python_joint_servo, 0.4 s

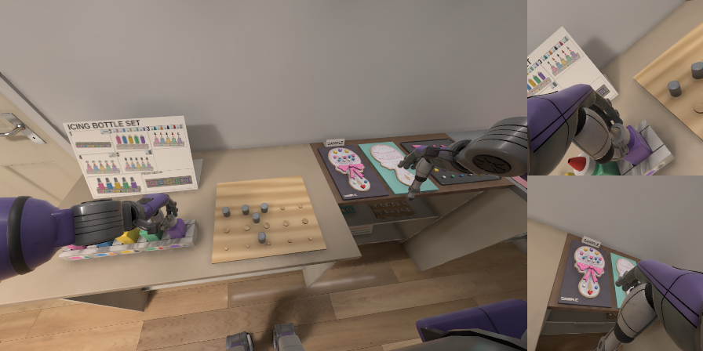R joints 110 104 -111 127 50 -64 62, 332 -450 1062, 0 0 -100, 88 -48 0, 96, tips 15 -12 123, 21 106 124, 4 106 125, -13 107 122. L joints 94 68 -123 126 23 -50 82, 375 230 945, 0 1 -100, -99 13 0, 26, tips 16 -26 124, 24 -67 125, 6 -67 125, -10 -44 55. Torso joints 537. Base. Camera 84 -12 1430, 65 -10 -75, -15 -99 0
right.servo_j([1.922, 1.819, -1.937, 2.215, 0.876, -1.112, 1.074])
right.gripper.move(0.096)
right.move_thumb(0.015, -0.012, 0.123)
right.move_index(0.021, 0.106, 0.124)
right.move_middle(0.004, 0.106, 0.125)
right.move_ring(-0.013, 0.107, 0.122)
left.servo_j([1.649, 1.181, -2.152, 2.208, 0.401, -0.868, 1.438])
left.gripper.move(0.026)
left.move_thumb(0.016, -0.026, 0.124)
left.move_index(0.024, -0.067, 0.125)
left.move_middle(0.006, -0.067, 0.125)
left.move_ring(-0.010, -0.044, 0.055)
torso.move(0.537)
base.move(0.000, 0.000, 0.000)

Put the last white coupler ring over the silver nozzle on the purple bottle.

left.servo_j([1.913, 1.176, -2.436, 2.041, 0.919, -0.326, 0.524])
left.gripper.move(0.012)
left.move_thumb(0.017, -0.044, 0.119)
left.move_index(0.023, -0.059, 0.123)
left.move_middle(0.006, -0.058, 0.122)
